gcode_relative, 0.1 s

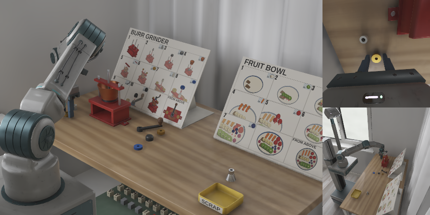R 491 449 16, 0 0 -100, 3 -100 0, 38. Camera -546 -1069 858, 65 64 -41, 70 -71 1

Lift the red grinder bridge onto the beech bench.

G91 G1 X0.0 Y0.1 Z5.3 A-0.1 B0.1 C-0.2 S38.0
